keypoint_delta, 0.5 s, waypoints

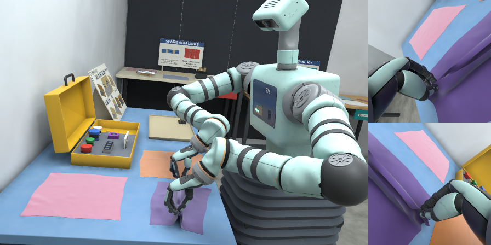R 31 451 917, 0 100 1, -100 0 -1, 0, tips 12 29 106, 17 40 105, 3 41 106. L 32 451 727, 0 100 0, 100 0 1, 0, tips 15 -36 102, 19 -48 104, 4 -46 104. Base. Camera 488, 3 28 96, 99 -11 0

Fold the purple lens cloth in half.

R503518501t503526489i499485493m501492495 L502517501505501499496501499t500488495i499510496m500504498 B500500500
